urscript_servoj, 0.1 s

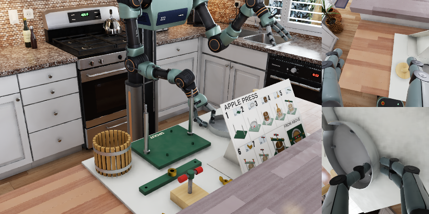R joints -5 -5 99 11 -68 147, 491 -152 35, 43 25 -87, -76 -42 -50, 19, tips 0 -19 145, 12 17 147, -12 17 147. L joints 26 6 121 4 -104 92, 596 262 365, 68 3 -74, 1 -100 -3, 126, tips 0 75 145, 12 -74 147, -12 -74 147. Torso joints 927. Base. Camera 1284 -1311 746, -62 66 -42, 73 69 0
servoj([-0.0922, -0.0909, 1.7366, 0.1880, -1.1936, 2.5719]) # right
rq_move(216) # right
set_thumb([0.000, -0.019, 0.145]) # right
set_index([0.012, 0.017, 0.147]) # right
set_middle([-0.012, 0.017, 0.147]) # right
servoj([0.4522, 0.0966, 2.1077, 0.0665, -1.8150, 1.6014]) # left
rq_move(0) # left
set_thumb([0.000, 0.075, 0.145]) # left
set_index([0.012, -0.074, 0.147]) # left
set_middle([-0.012, -0.074, 0.147]) # left
set_torso([0.927])
set_base([0.000, 0.000, 0.0000])

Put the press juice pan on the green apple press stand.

rq_move(232) # right
set_thumb([0.000, -0.015, 0.146]) # right
set_index([0.012, 0.012, 0.147]) # right
set_middle([-0.012, 0.012, 0.147]) # right
servoj([0.4526, 0.0965, 2.1066, 0.0665, -1.8145, 1.6012]) # left
set_base([0.000, 0.000, 0.0001])
